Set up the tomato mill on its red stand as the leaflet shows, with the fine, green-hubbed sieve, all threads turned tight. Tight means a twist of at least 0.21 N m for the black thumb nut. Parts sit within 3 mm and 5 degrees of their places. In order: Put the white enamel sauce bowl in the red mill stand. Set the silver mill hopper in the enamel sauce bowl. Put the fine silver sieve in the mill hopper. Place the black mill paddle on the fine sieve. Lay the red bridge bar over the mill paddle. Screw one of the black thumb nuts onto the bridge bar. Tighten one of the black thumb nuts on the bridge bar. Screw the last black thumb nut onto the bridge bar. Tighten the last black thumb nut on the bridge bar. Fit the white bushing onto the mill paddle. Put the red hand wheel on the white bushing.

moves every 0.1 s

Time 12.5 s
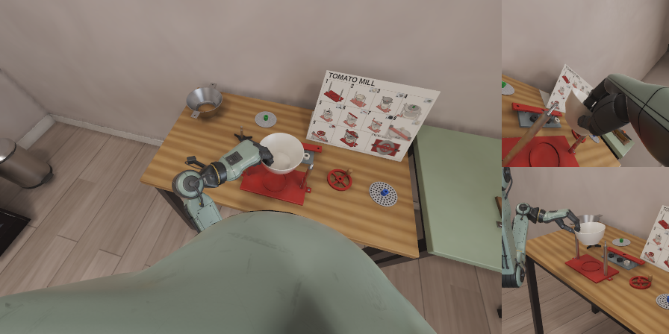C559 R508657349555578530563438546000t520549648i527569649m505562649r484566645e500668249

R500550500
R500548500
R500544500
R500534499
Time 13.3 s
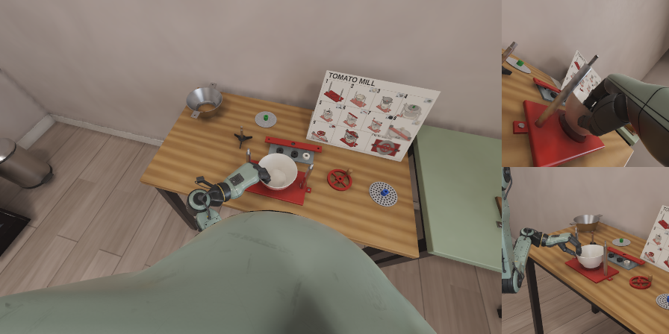C559 R508685349555578530563438546000t520549648i527569649m505562649r484566645e505668241

hold
R500498500499500501500
R499498500499500503500
R499501500499500503500
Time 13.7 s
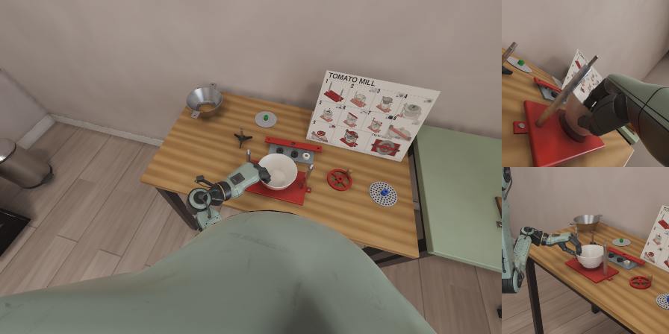C559 R508684349553580530565440547000t520549648i527569649m505562649r484566645e504668242

R500503499
R500503499
hold
hold
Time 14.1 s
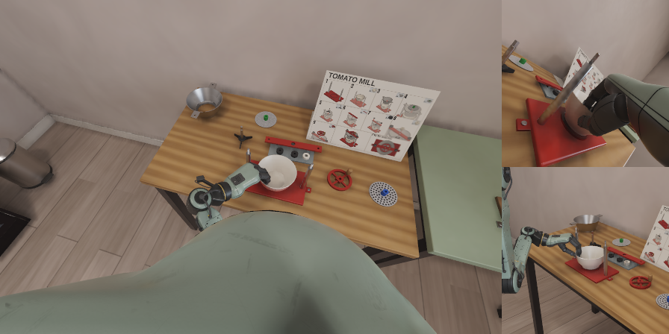C559 R508686349551581529566441547000t520549648i527569649m505562649r484566645e505668241

R500499500
hold
R500503501
R500507501
R500505500t495519492i500484493
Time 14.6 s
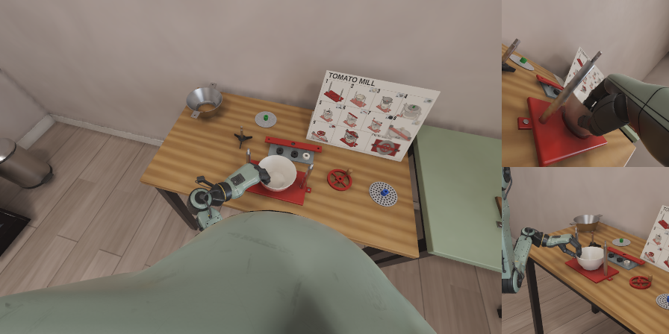C559 R508687350552581529566441547000t520549648i527569649m505562649r484566645e505668242

hold
hold
R500499500500500500500t496514495i499488496m501494497r500498499
Rt498505498i500496499m500498499r500499500
